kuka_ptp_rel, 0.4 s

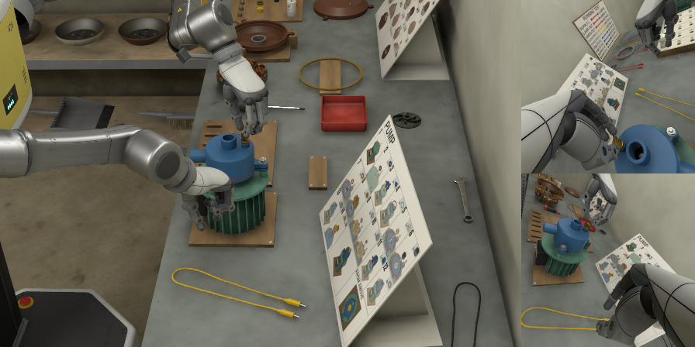R joints 94 90 -105 123 94 -30 4, 582 -328 225, 0 0 -100, 71 70 0, 9, tips 16 32 134, 17 69 136, 7 47 81, -11 44 71. L joints 96 44 -93 112 64 -47 59, 629 -46 246, -2 0 -100, -73 69 1, 13, tips 16 -36 134, 26 -66 135, 7 -65 135, -11 -44 71. Torso joints 722. Base. Camera 798 -1569 1246, -7 80 -59, 100 6 -4

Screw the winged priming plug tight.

R: PTP_REL {A1 -0.02, A2 0.00, A3 -0.03, A4 0.03, A5 -0.10, A6 0.04, A7 0.07}
R: GRIP(9.2)
L: PTP_REL {A1 1.92, A2 -7.74, A3 0.46, A4 0.44, A5 -3.50, A6 -27.66, A7 40.67}
L: GRIP(14.9)
